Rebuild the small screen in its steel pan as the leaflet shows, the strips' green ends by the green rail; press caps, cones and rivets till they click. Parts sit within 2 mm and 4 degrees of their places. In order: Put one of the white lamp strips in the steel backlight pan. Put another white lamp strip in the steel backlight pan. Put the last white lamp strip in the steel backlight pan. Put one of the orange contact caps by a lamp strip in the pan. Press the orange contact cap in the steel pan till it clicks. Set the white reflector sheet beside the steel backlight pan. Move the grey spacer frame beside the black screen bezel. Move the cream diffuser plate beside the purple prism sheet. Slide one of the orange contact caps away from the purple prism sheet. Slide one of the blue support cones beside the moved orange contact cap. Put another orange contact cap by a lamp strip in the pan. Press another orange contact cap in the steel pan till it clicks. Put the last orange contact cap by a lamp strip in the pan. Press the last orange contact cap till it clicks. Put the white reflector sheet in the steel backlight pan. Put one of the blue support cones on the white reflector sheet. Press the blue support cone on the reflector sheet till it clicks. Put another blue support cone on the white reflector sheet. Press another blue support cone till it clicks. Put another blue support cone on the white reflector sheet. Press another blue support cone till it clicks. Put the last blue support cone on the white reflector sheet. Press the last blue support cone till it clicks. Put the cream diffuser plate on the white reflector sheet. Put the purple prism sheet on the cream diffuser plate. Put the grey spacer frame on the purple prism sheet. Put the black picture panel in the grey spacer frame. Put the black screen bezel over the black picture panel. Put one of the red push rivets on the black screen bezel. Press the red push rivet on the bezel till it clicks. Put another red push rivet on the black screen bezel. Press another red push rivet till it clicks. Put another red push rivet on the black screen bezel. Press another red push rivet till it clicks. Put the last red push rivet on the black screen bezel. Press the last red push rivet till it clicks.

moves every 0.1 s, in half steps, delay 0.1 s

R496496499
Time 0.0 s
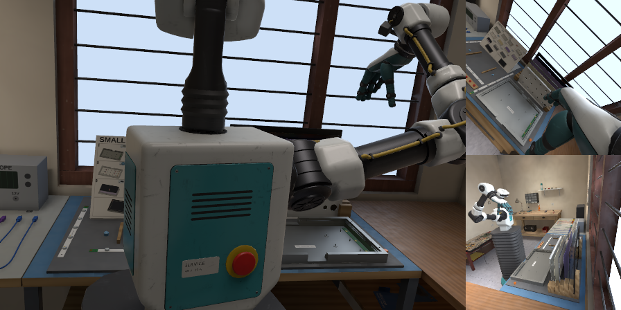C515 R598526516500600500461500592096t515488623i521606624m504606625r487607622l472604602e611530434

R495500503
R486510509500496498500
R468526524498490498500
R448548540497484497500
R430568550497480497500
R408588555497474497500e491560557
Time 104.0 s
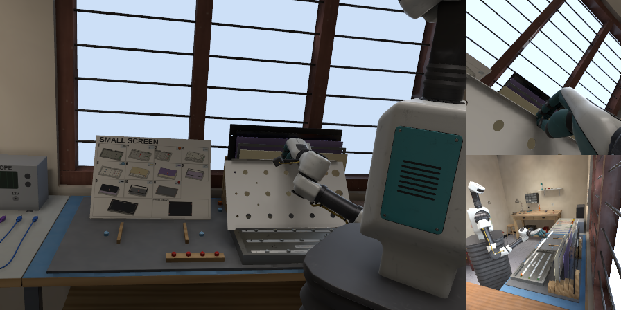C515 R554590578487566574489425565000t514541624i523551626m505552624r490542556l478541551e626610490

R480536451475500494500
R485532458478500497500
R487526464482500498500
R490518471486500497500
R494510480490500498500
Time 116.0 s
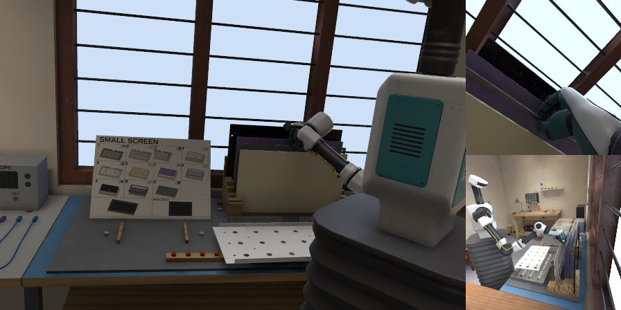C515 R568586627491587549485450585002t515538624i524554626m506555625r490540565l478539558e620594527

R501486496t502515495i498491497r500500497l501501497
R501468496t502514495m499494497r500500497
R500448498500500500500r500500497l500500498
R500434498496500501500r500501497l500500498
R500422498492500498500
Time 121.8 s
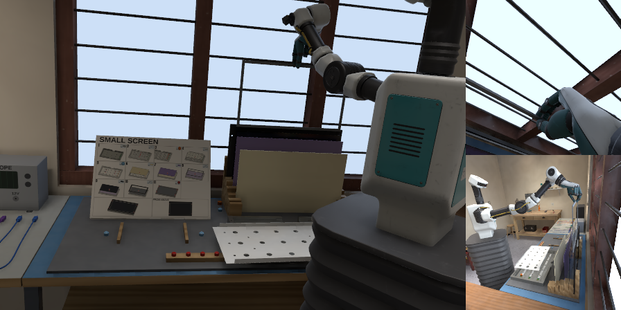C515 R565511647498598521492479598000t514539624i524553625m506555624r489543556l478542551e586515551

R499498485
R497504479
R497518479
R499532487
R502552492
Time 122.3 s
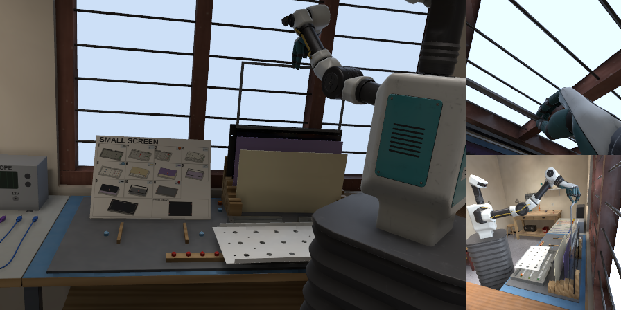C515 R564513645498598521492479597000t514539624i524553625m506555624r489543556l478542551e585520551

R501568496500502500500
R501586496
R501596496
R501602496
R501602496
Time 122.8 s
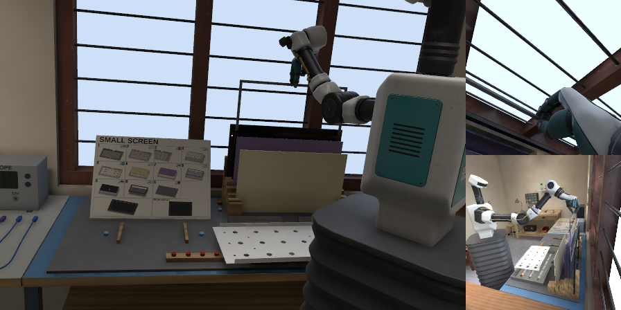C515 R564532644498598521493479598000t514539624i524553625m506555624r489543556l478542551e588540552

R499594496i499494499m499495498
R499584496
R501568496
R501552496
R501534496
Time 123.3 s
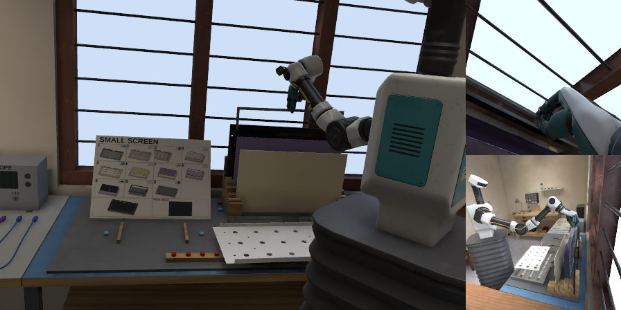C515 R564555644498598521493479598000t515539624i524553626m506555624r489543556l478542551e594557549

R501522496
R501514496
R500514498
R499510506
R497504514
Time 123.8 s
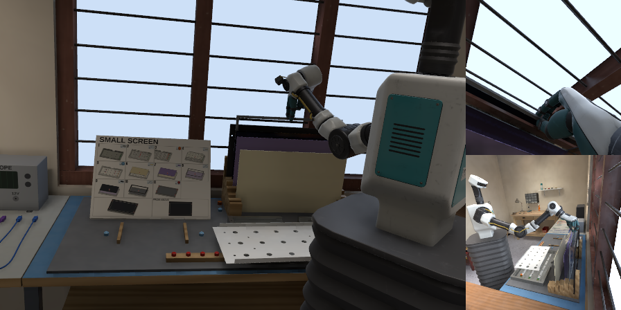C515 R564563644498598521493479598000t515539624i524553626m506555624r489543556l478542551e596562548

R496498520
R496498520t503514495i498493497
hold
hold
hold
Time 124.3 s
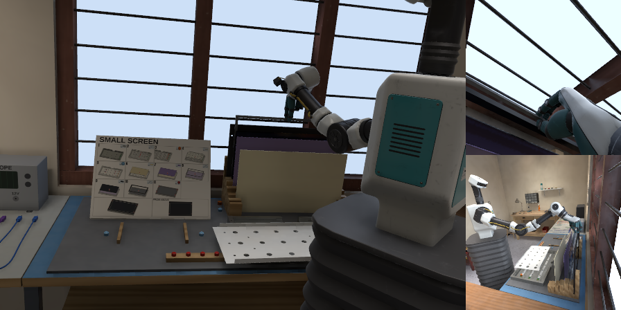C515 R564564649498598521493479598000t515540624i524553626m506555625r489543556l478542551e594558549

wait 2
Rt501507498i499497499m500497499
Rt499500500i500499500m500499500
Rt500498500i500502500m500502500
R499492496t500496500i500504500m500504500
R501474496t501494500i501512501m500507500r500499502l500499501
R501458494t501494500i499509499r501497503l500500503
R505470477500498500500t501497500i499504499m500502500r500498506l500499504
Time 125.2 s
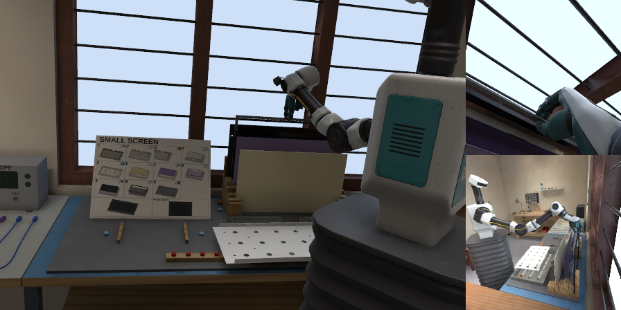C515 R564562649498598521493479598009t514535624i525558626m506560625r490543556l478542551e594557549

R506500452500494500500r500499504
R512532427500492500500i500499500l501498504
R515548413500492500500t500501500m500501500r500500505l501498505
R516562407500492500500i500499500m500500501r500500502l501500502
R514566409500492500500r500500502l501500502
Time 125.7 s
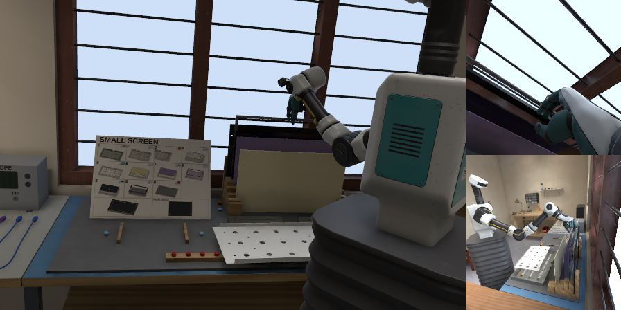C515 R566565637497598521489479597015t515532624i524562625m506562625r490540563l478539558e601569545

R513574423498492500500m500499500r500500502
R509576441498494500500t500499500
R506566464498496500500
R502548482
R499524494
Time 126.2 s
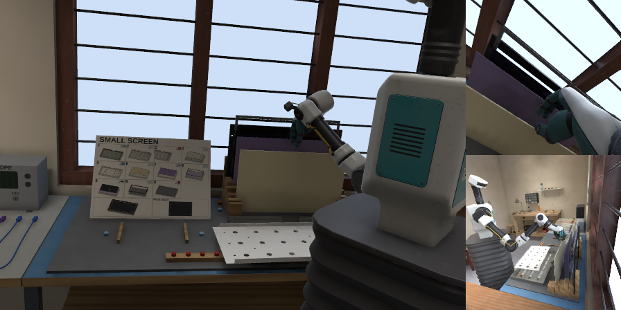C515 R569583620496598521483479596014t515532624i524561625m506561625r490540566l479539560e614587534

R499508496
hold
hold
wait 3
R500496500
hold
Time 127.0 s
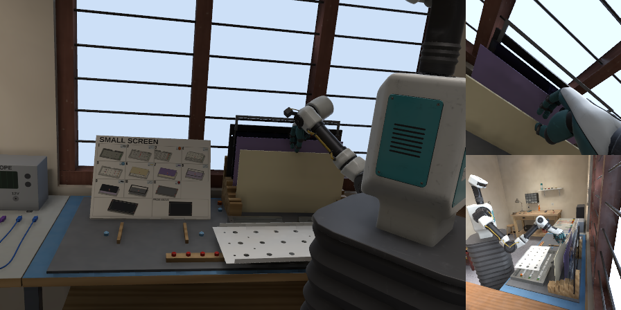C515 R569586620496598520483479596014t515532624i524561625m506561625r490540566l479539560e615588533

hold
hold
R501508496
R501520494
R501526494
R501524496
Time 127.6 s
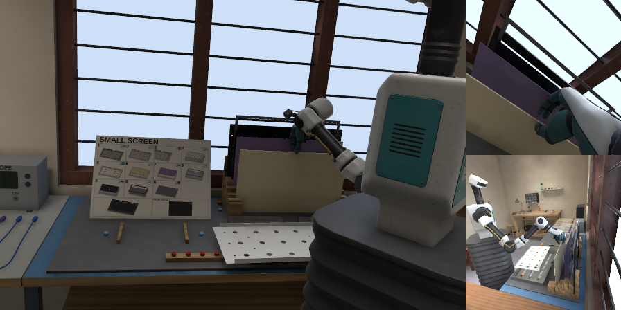C515 R569588620496598520483479596014t515532624i524561625m506561625r490540566l479539560e616589532

R500512498
hold
R499496496
Rt500504500i500495500m500495500
hold
Rt500504500i500495500m500495500
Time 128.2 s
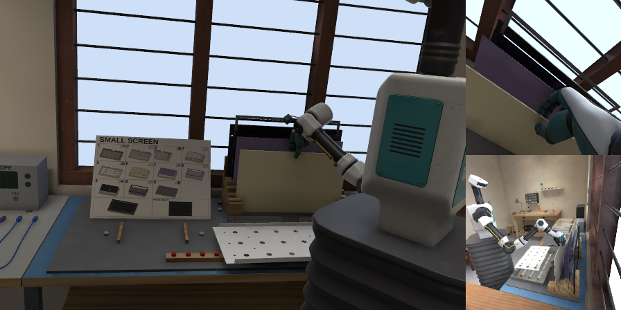C515 R569592620496598520483479596013t515533624i524560625m506560625r490540566l479539560e617590531

Rt500504500i500495500m500495500
Rt500504500i500495500m500495500
Rt500504500i500495500m500495500
Rt500500499i500498500m500499500
Rt500506498i499497498m500498498r500500499l500500499
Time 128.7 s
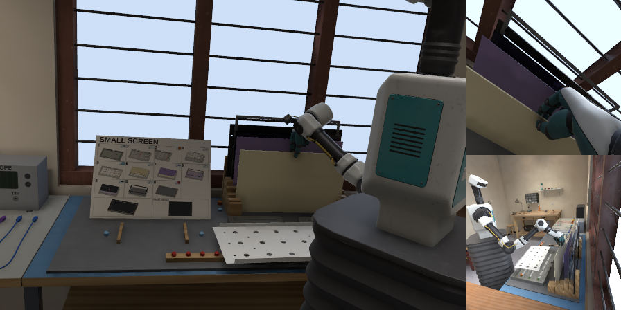C515 R569592620496598520483479596001t515538625i524553626m506553626r490540566l479539560e617590531

Rt501511496i498495497m500495497r500500497l500500497
Rt501515495i498494497m500494496
Rr500500497l501500497
R501496496m499494497r500500497l501501497
R500486498t502512496i498493498
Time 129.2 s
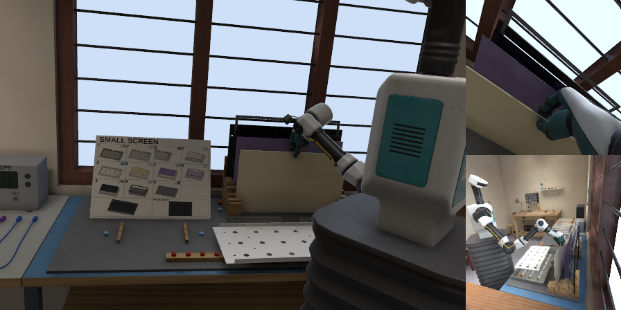C515 R569592620496598520483479596000t515539624i524553625m507553625r490540563l479539557e617590531

R500468498r500500497l500500498
R500448498r500501497l500500498
R499434496
R499422496t502513495r500501498l500501498
R499410496
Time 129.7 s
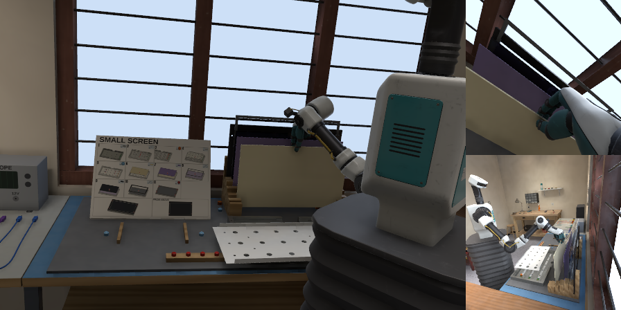C515 R569585620496598520483479596000t515539624i523552626m506553625r490541559l479540553e615588534

R501396496
R501390496r500501499l500501499
R499382496
R499382496
R499380496r499501499
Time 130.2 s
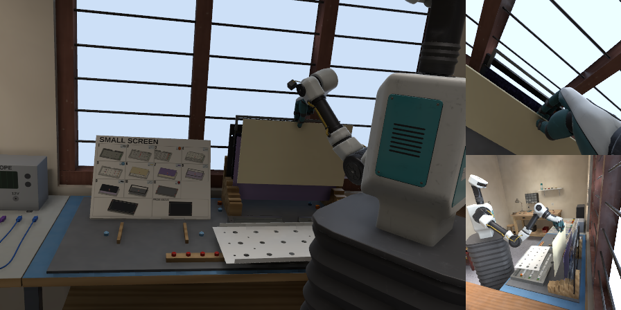C515 R569560620496598520483479596000t515539624i523552626m506553625r490542557l478542551e606576542

R501378496
R499382496
R499390496
R499400496
R501412494
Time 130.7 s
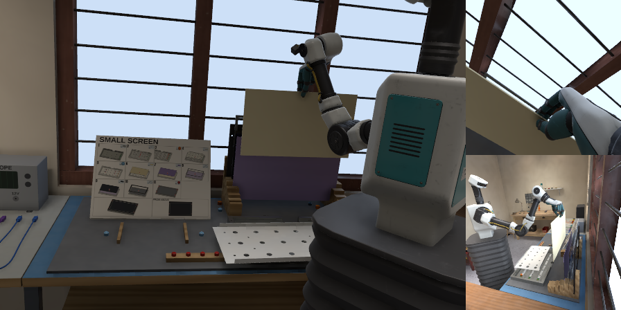C515 R569533620496598520483480596000t515539624i523552626m506553625r490542556l478542551e593557549

R500432500
R497450512
R495468523
R493484529
R495492532
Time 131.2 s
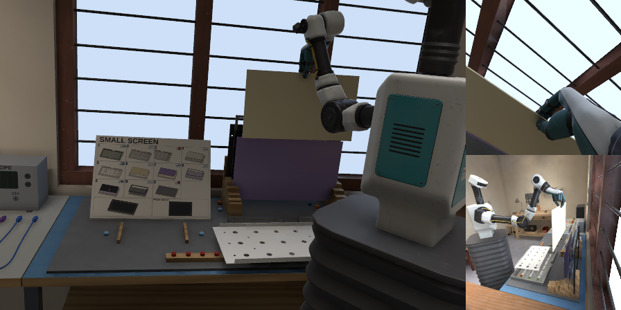C515 R568518623496598520483480596000t515539624i523552626m506553625r490542556l478542551e588542551

R495496532
R495494534
R495494534
R495494532
R493496529
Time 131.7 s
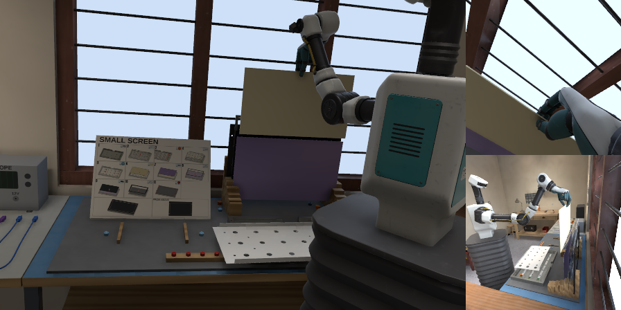C515 R567518632496598520483480596000t515539624i523552626m506553625r490542556l478542551e588537552

R494494525t501512495
R497494516
R499494506
hold
hold
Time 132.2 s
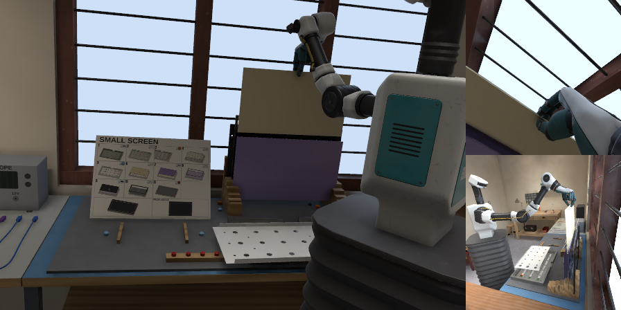C515 R565518639496598520483480596000t515539624i523552626m506552625r490542556l478542551e588532553

hold
hold
hold
hold
hold
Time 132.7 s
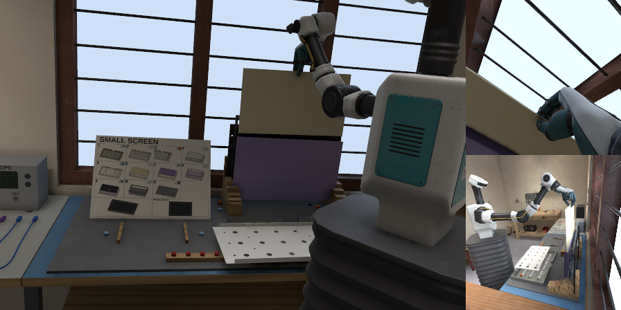C515 R565518639496598520483479596000t515539624i523552626m506552625r490542556l478542551e588532553

hold
hold
R499492494
hold
hold
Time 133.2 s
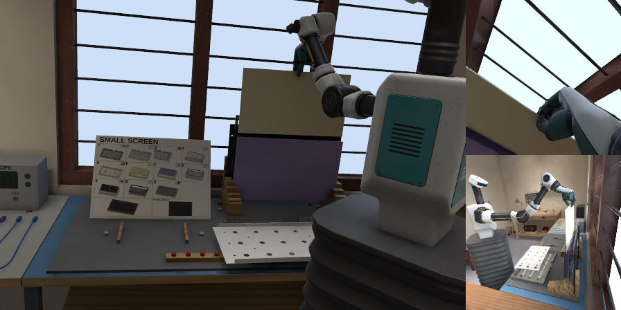C515 R565518639496598520483479596000t515539624i523552626m506552625r490542556l478542551e588532553

R501494494
hold
hold
R501506496
R502520498
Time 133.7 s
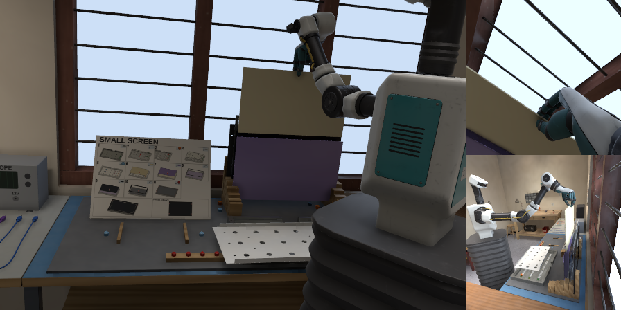C515 R565518638496598520483479596000t515539624i523552626m506552625r490542556l478542551e587532553

R502538498
R500550498
R499570496
R499584496
R501594496
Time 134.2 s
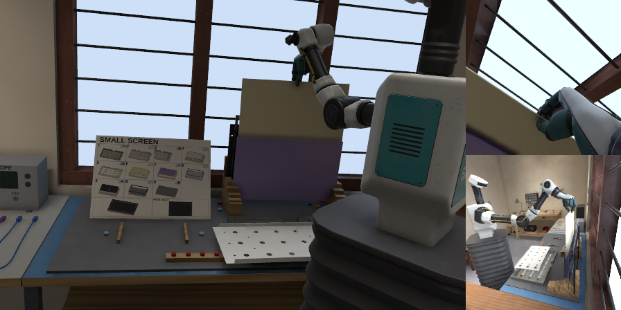C515 R565530639496598520483479596000t515539624i523552626m506552625r490542556l478542551e590543552

R501596496
R501594494
R501584494
R501568496
R501552496
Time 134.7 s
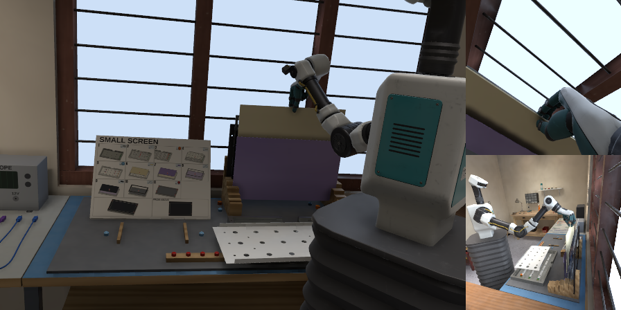C515 R566554639496598520483479596000t515539624i523552626m506552625r490542556l478542551e598562549

R499532496
R499522496
R499516496
R501514494
R503508488
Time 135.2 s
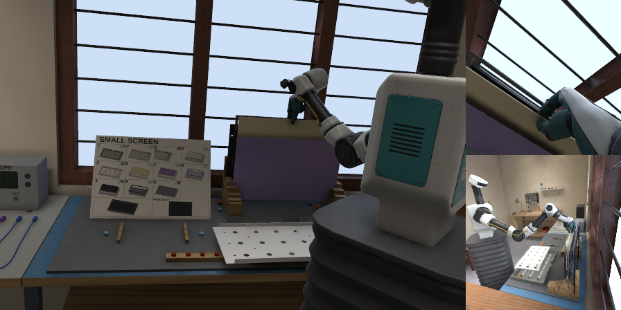C515 R565565639496598520483479596000t515539624i523552626m506552625r490542556l478542551e601568547

R504502480
R504498474
R504496472
R502496480
hold
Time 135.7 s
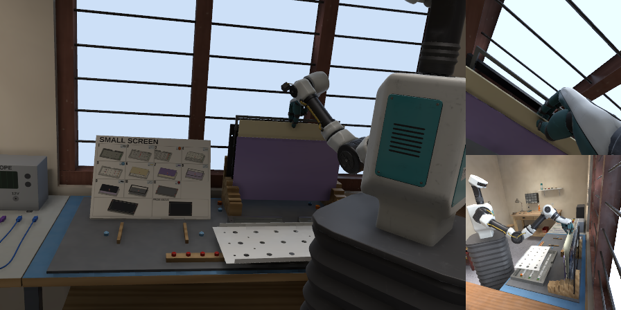C515 R566567635496598521483479596000t515539623i523552626m506552625r490542556l478542551e604572545

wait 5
R500498498
hold
hold
hold
Rt500506499i500497499m500497499
Rt500499500i500499500m500499500
R499496496t500498500i500502500m500502500
Rt500496500i500504500m500504500
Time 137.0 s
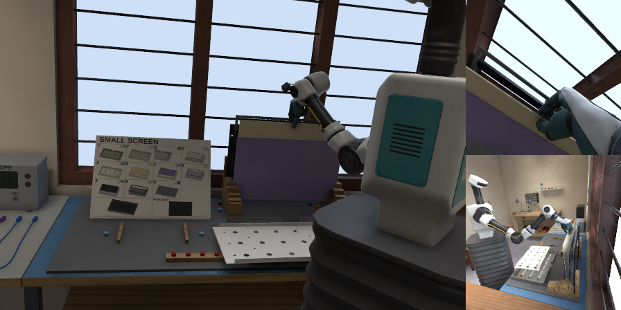C515 R566567634496598520483479596000t515538624i524552626m506552625r490542556l478542551e604572545

Rt500494500i501510500m500509500r500499502l500499501
Rt500494500i500509500r501497503l500500503
Rt500498500i500506500r500499506l501498505
Rr500499504l500499503
Rr500500503l501498504
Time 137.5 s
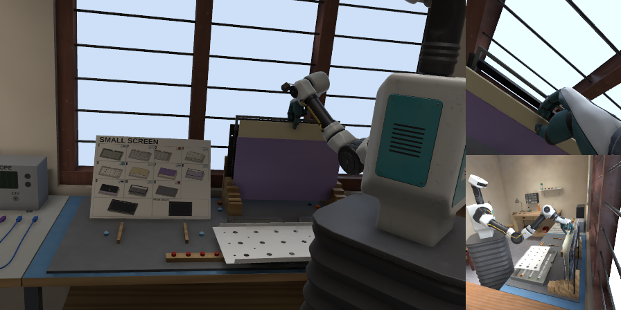C515 R566567634496598520483479596016t515531624i524562626m506561625r490540560l478541554e604572545

Ri500499500r500500502
R501490496r500500502l501499503
R501478496r500500502
R501466496r500500502
R501460494r500500502
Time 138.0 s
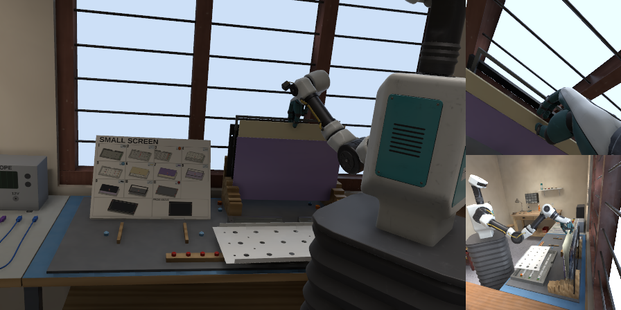C515 R566566634496598520483479596015t515532624i524561626m506562625r490540564l479539559e603571545

R507470485500502500500
R517492469498510500500
R534518450498518500500
R546534432496526501500
R556540422494532501500
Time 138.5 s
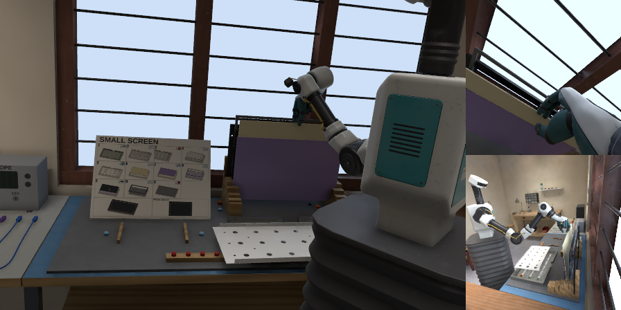C515 R571564627498598520491480598015t515532624i524561626m506562625r490540566l479539559e605573544

R559542419494534501500
R559550421494534499500
R553562426494530499500
R542578440494524499500
R528592459496516499500
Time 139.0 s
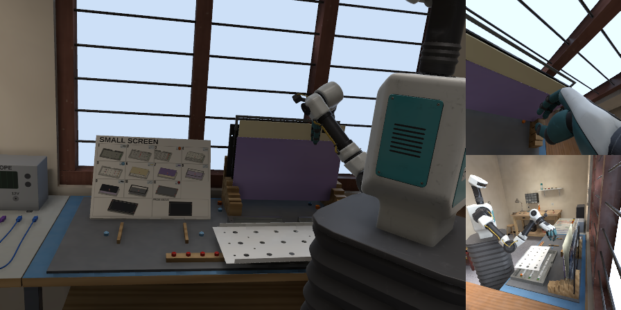C515 R585577609502599516518484597015t515532624i524561626m506562625r490540566l479539559e617586535

R515604477498510500500
R507610489498504500500
R501608496
R498610498
R498610498
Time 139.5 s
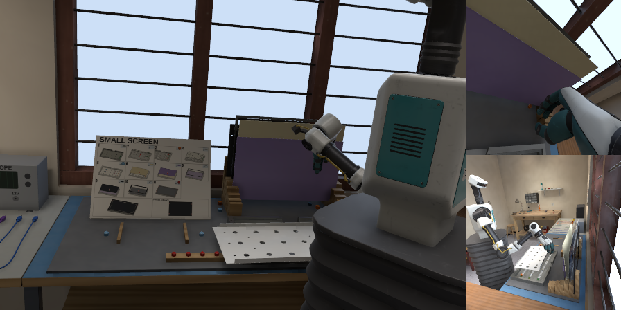C515 R588604605503599513524486596015t515532624i524561626m506562625r490540566l479539559e627597522

R498610498
R498606498
R500594498
R500576498
R499552496
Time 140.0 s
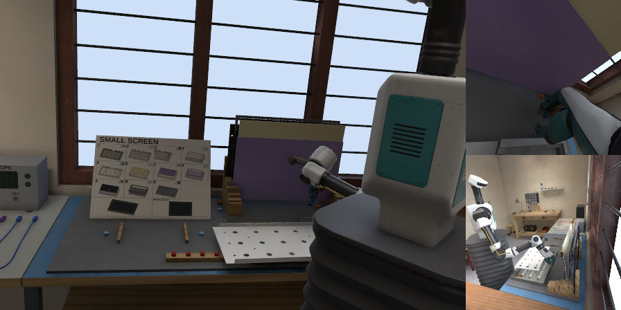C515 R588629605503599513524486596015t515532624i524561626m506562625r490540566l479539559e629602513

R498526498
hold
hold
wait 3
R498496500
hold
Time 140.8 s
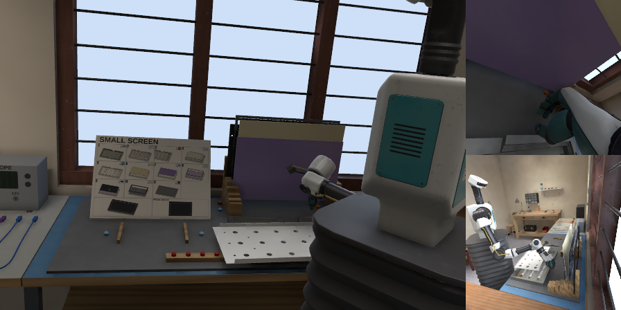C515 R588636605503599514524486596015t515532624i524561626m506562625r490540566l479539559e629603510

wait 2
Rt505502501i501505501m500501500
Rt527512497i502521502m501512504r500500505l500500502
Rt545530485i503554492m501544504r498509535l499500515
Rt544546469i502566479m499572490r494552554l492522540
Rt521554458i501556470m498567479r492596530l482565536
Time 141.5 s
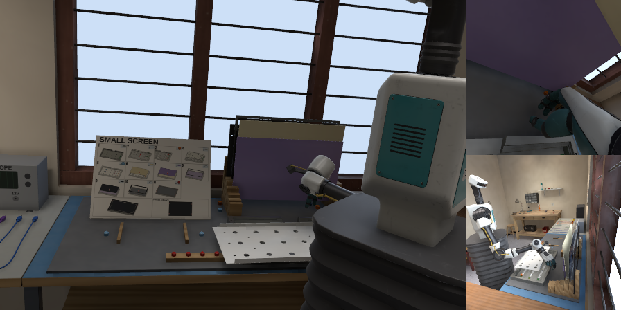C515 R588636605503599514524486596024t542543621i526586627m507579630r490539577l479538564e629603511

Rt496545463i500529478m497547473r494588500l480579510
Rt488527477i500512489r499549482l485558487
Rt493509493i500504496m499509491l497521487
Rt495502500r500509491l502508492
R500508498t497501501
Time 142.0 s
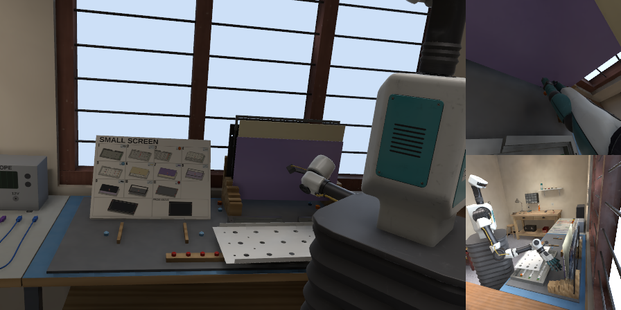C515 R588636605503599514524486596030t559603574i527643598m504653603r483638605l458618590e629603511

R500530498
R500554498
R498570498
R498570498
R498556498
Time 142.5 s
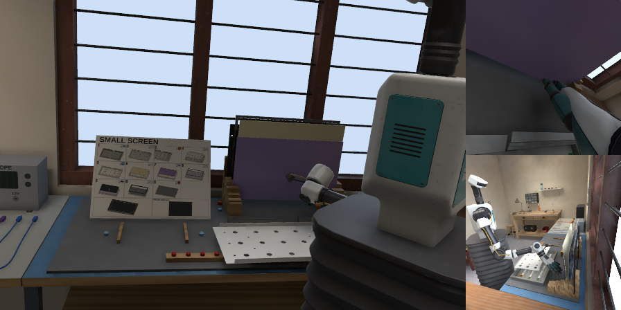C515 R588646605503599513524486596029t556604575i527643597m504653602r482645598l461622585e627603509

R498532500
R498512498
R500500498
hold
hold
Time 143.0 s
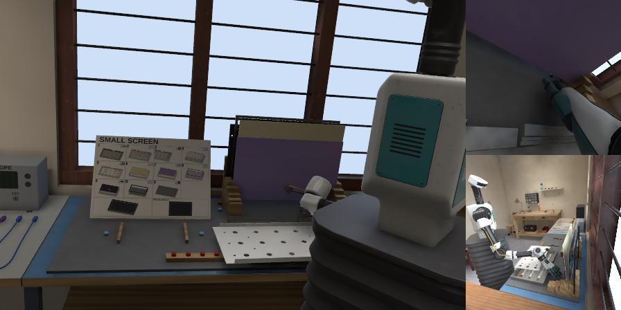C515 R588655605503599514524486596029t556604575i527643597m504653602r482645598l461622585e626604508

hold
R502500517500502500500
R508502537
R513502552
R514498556
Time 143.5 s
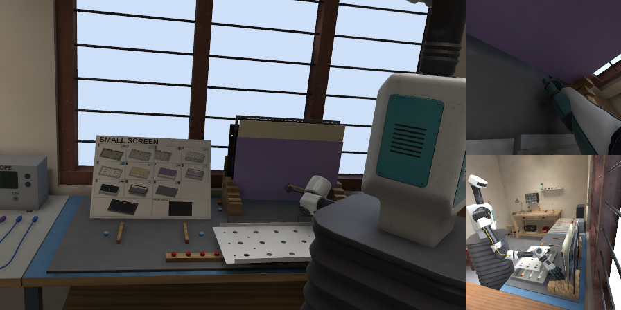C515 R589656610503599513525486596029t556604575i527643597m504653602r482645598l461622585e625603511

R513492550496500501500
R510486539491500502500
R507480524489500504500
R503476515487500503500m501501499
R502478509485500503500i501503497
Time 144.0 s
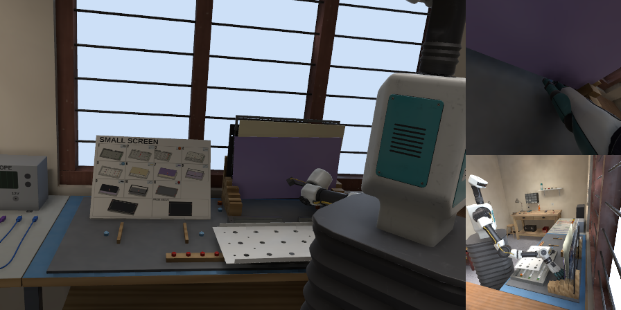C515 R592654620502600507525493597029t556604575i526642599m504653602r482645598l461622585e622598520

R501482504485500503500i501503497
R500486502489500504500
R500486502491500502500i501502498
R500486502493500503500i501502497
R500486502493500503500
